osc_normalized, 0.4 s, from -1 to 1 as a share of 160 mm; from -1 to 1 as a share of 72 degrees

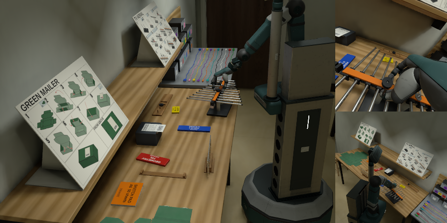R 110 419 152, -29 23 -93, 60 80 1, 20, tips 16 22 124, 16 71 126, 6 43 72. Base. Camera -1791 971 1025, 88 -12 -45, -16 -98 -7

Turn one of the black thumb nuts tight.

[-0.014, 0.009, 0.009, -0.044, -0.269, 0.326, 0.57, 0.000, 0.000, 0.000, 0.000, 0.000, 0.000, 0.000, 0.000, 0.000, 0.000, 0.000, 0.000]
